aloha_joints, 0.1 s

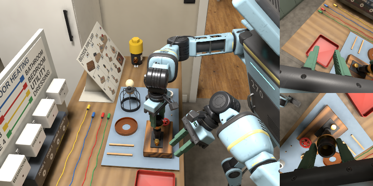R joints 106 11 -78 78 84 -101 113, 525 -20 173, 0 0 -100, 72 69 0, 48. L joints 108 44 -79 129 -130 96 84, 506 177 239, 70 7 -71, 9 -100 0, 35. Torso joints 462. Base. Camera 680 699 927, -10 -76 -64, -99 16 -4
[1.891, 0.772, -1.386, 2.246, -2.264, 1.676, 1.468, 0.32, 1.852, 0.184, -1.353, 1.355, 1.469, -1.764, 1.965, 0.43, 0.462, 0.000, 0.000, 0.000]

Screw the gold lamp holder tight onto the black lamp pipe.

[1.894, 0.772, -1.383, 2.248, -2.262, 1.678, 1.467, 0.32, 1.862, 0.184, -1.360, 1.352, 1.475, -1.760, 1.492, 0.43, 0.461, 0.000, 0.000, 0.000]
